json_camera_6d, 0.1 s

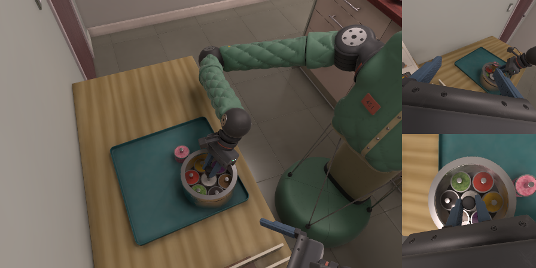R 28 120 939, -36 73 58, -60 -65 46, 26. L 111 236 579, -82 -19 54, 50 -69 52, 110. Camera 950, -1 -57 -82
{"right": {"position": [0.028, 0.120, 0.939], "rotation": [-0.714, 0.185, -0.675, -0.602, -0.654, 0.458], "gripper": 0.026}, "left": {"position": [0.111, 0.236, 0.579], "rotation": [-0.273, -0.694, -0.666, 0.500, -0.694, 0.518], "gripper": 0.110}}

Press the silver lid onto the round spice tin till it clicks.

{"right": {"position": [0.029, 0.121, 0.939], "rotation": [-0.714, 0.185, -0.676, -0.602, -0.654, 0.458], "gripper": 0.012}, "left": {"position": [0.111, 0.236, 0.578], "rotation": [-0.273, -0.695, -0.665, 0.500, -0.693, 0.519], "gripper": 0.110}}
